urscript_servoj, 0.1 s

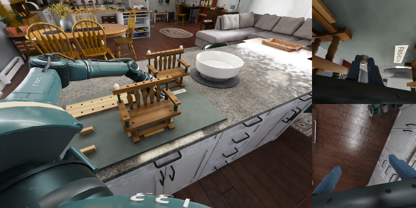R joints 155 63 -117 103 -55 115 -139, 337 -333 407, 0 0 -100, 0 100 0, 110. L joints 84 64 -103 73 139 -49 -75, 560 345 76, 36 -62 -70, 87 50 0, 17. Torso joints 484. Base. Head 36 41. Camera 98 50 501, 61 44 -65, 59 -81 0
servoj([2.7046, 1.0956, -2.0406, 1.7957, -0.9568, 2.0040, -2.4236]) # right
rq_move(0) # right
servoj([1.4603, 1.1156, -1.7982, 1.2796, 2.4309, -0.8607, -1.3163]) # left
rq_move(215) # left
set_torso([0.484])
set_base([0.000, 0.000, 0.0000])
set_head([0.6265, 0.7138])

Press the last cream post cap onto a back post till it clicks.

servoj([1.5745, 1.1671, -1.7761, 1.3649, 2.3463, -0.9341, -1.1741]) # left
rq_move(254) # left
set_base([0.000, 0.000, 0.0001])
